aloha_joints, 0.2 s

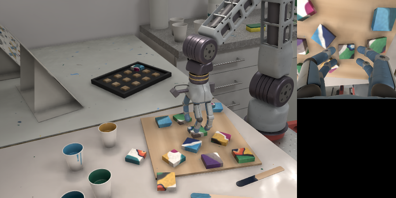R joints -15 2 121 0 57 109, 699 103 949, 0 0 -100, -7 -100 0, 53, tips 18 -34 146, 18 35 146, -18 34 147, -18 -34 147. Torso joints 269. Camera 1116 843 1484, -29 -84 -47, -94 34 -5
[-0.264, 0.042, 2.106, -0.001, 0.992, 1.904, 0.42, 0.018, -0.034, 0.146, 0.018, 0.035, 0.146, -0.018, 0.034, 0.147, -0.018, -0.034, 0.147, 0.269]

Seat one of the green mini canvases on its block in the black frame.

[-0.263, 0.048, 2.120, -0.001, 0.972, 1.903, 0.45, 0.018, -0.036, 0.146, 0.018, 0.037, 0.146, -0.018, 0.036, 0.147, -0.018, -0.037, 0.147, 0.269]
